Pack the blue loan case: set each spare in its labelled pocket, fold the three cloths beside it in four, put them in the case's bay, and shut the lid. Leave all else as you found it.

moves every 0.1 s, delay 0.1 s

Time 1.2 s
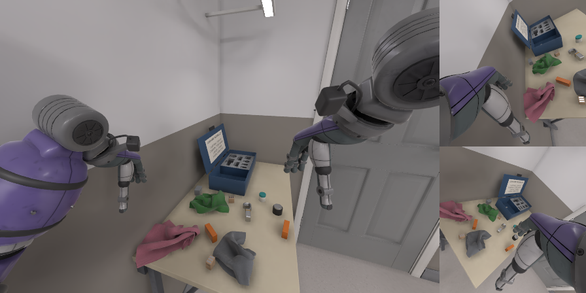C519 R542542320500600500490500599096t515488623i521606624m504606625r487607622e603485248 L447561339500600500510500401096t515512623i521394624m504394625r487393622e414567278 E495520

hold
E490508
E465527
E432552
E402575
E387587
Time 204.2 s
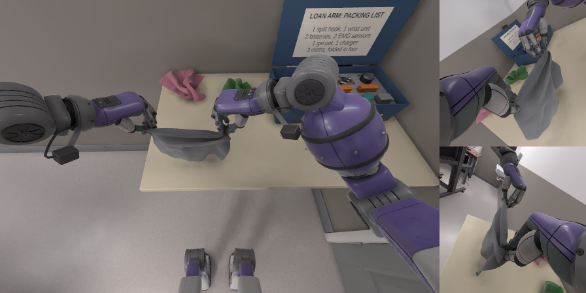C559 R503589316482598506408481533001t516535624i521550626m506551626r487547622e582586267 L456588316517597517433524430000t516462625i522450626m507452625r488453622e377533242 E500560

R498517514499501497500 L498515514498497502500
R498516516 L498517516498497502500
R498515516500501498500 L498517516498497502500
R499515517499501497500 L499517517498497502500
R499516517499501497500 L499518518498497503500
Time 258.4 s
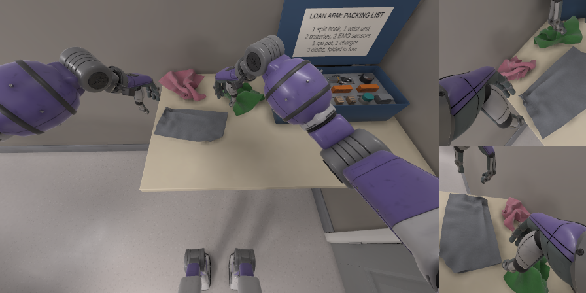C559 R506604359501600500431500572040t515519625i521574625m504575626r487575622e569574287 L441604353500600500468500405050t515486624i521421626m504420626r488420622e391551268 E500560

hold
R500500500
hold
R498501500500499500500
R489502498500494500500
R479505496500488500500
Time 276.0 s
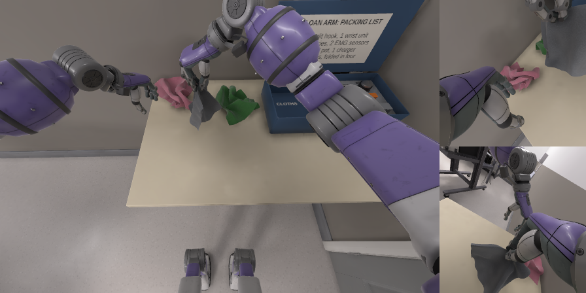C559 R483584350493600500400493506001t515536626i520550625m504553626r487547622e557559299 L440603352500600500466500406050t515486624i521421626m504420626r488420622e390550267 E500560

hold
hold
hold
hold
hold
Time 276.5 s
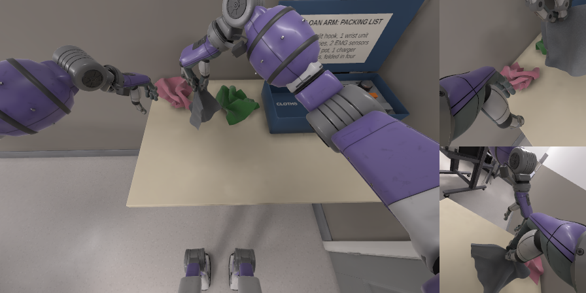C559 R483584350493600500400493506001t515536626i520550625m504553626r487547622e557559299 L440603352500600500466500406050t515486624i521421626m504420626r488420622e390550267 E500560

hold
hold
hold
hold
hold
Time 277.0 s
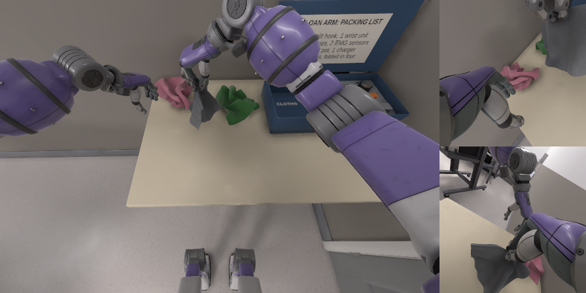C559 R483584350493600500400493506001t515536626i520550625m504553626r487547622e557559299 L440603352500600500466500406050t515486624i521421626m504420626r488420622e390550267 E500560

hold
hold
R505500495500502500500
R511500490500505500500
R518500485500508501500
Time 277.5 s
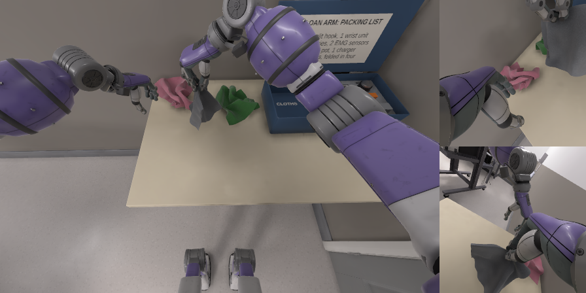C559 R485584349493600500401493508001t515536626i520550626m504553626r487547622e560561298 L441603352500600500466500406050t515486624i521421626m504420626r488420622e391550267 E500560

R522500482500510501500
R526500479500512501500
R527500478500512501500
R528501479500512500500
R528501480500513500500
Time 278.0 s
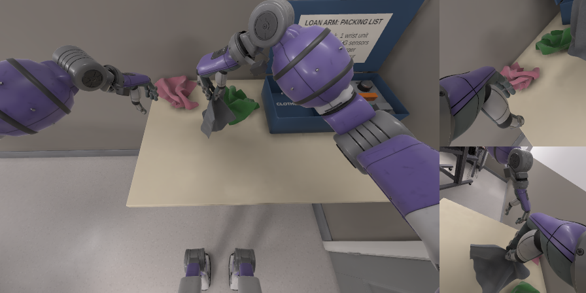C559 R497584339492600503404491528001t515536626i520550626m504553626r487547622e578568288 L440603352500600500466500406050t515486624i521421626m504420626r488420622e390550267 E500560

R528500482500512501500
R528500484499512501500
R528501486499513500500
R528501487500513500500
R529501489500512501500
